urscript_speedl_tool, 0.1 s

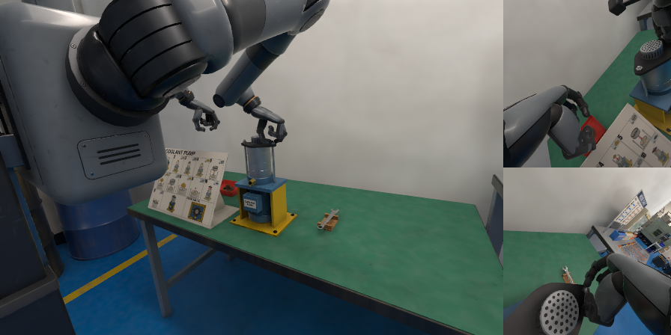R 63 148 802, 1 100 0, 100 -1 -8, 0, tips 14 34 107, 25 57 109, 6 45 63, -13 42 57. L -191 105 973, 0 100 1, -80 1 -60, 6, tips 18 -31 108, 25 -62 109, 6 -43 74, -13 -40 67. Base. Camera 456, -2 27 96, 100 8 0

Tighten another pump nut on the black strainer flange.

speedl(in_tool([0.000, 0.000, 0.000, 0.00, 0.00, 0.00]), a=5) # right
rq_move(255) # right
set_thumb([-0.015, -0.079, 0.030]) # right
set_index([0.010, 0.080, 0.040]) # right
set_middle([0.000, 0.000, 0.000]) # right
set_ring([0.000, -0.018, -0.001]) # right
speedl(in_tool([0.000, 0.000, 0.000, 0.00, 0.00, 0.00]), a=5) # left
rq_move(240) # left
set_thumb([0.000, 0.000, 0.000]) # left
set_index([0.000, 0.000, 0.000]) # left
set_middle([0.000, 0.000, 0.000]) # left
set_ring([0.000, 0.000, 0.000]) # left
set_base([0.000, 0.000, -0.01])
